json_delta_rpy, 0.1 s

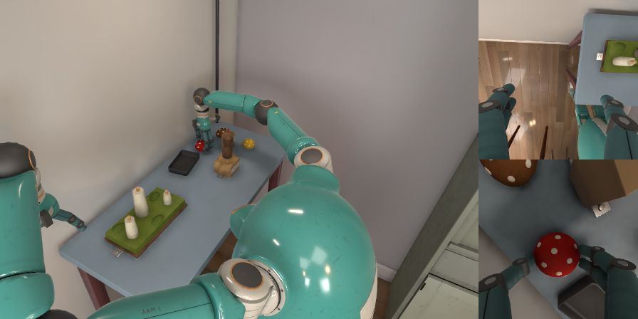R 590 -455 28, 0 0 -100, -88 48 0, 64, tips 0 -43 146, 12 37 147, -12 37 146. L 432 348 279, 1 0 -100, 0 -100 0, 126, tips 0 75 145, 12 -74 147, -12 -74 147. Base. Camera -100 548 865, 36 -71 -61, -88 -48 5

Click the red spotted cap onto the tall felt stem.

{"right": {"position": {"x": -0.8, "y": 9.9, "z": 17.8}, "grip": 0.38, "thumb": {"thumb_x": 0.0, "thumb_y": -2.6, "thumb_z": 0.8}, "index": {"index_x": 0.0, "index_y": 1.5, "index_z": 0.8}}}
